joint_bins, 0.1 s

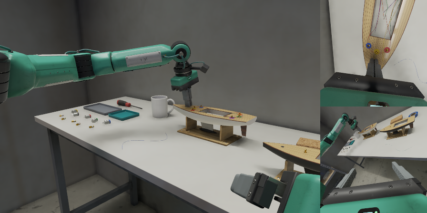R joints 44 21 -21 97 -88 87 -15, 608 -66 975, -2 90 -43, 89 -18 -42, 110. L joints 74 78 -67 80 -103 88 -44, 569 684 911, 14 14 -98, -69 -70 -20, 1. Torso joints 537. Camera 477 -300 1153, -2 97 -25, 100 1 -4

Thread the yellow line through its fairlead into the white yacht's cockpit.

128 128 128 128 128 128 128 255 128 127 128 128 128 129 129 12 128
